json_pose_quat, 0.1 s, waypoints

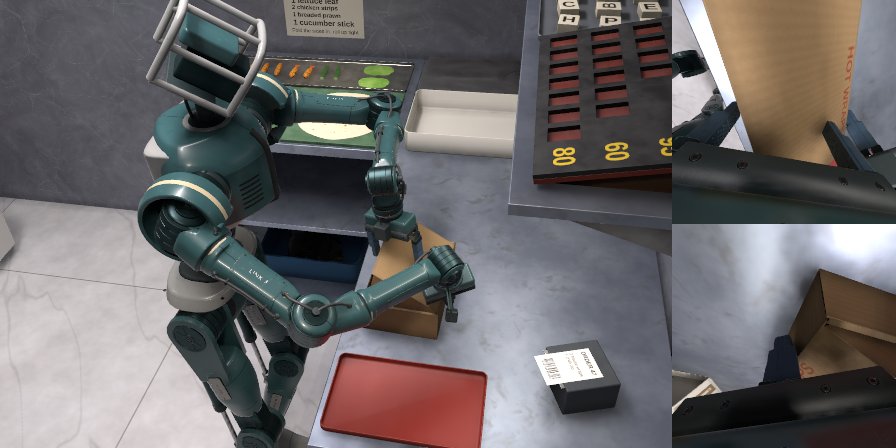R 544 -17 944, 1 44 -90, -89 -41 -21, 0. L 418 43 1003, 15 -3 -99, 91 -39 15, 108. Base. Camera 651 -1216 2128, -22 75 -62, 97 24 -6
{"right": {"position": [0.544, -0.017, 0.944], "rotation": [0.196, -0.832, 0.506, 0.113], "gripper": 0.000}, "left": {"position": [0.418, 0.043, 1.003], "rotation": [0.052, 0.831, 0.551, 0.054], "gripper": 0.108}, "base": [0.000, 0.000, 0.000]}

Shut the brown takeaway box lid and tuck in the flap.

{"right": {"position": [0.543, -0.016, 0.943], "rotation": [0.195, -0.832, 0.507, 0.113]}, "left": {"position": [0.412, 0.046, 0.983], "rotation": [0.030, 0.835, 0.548, 0.044]}}
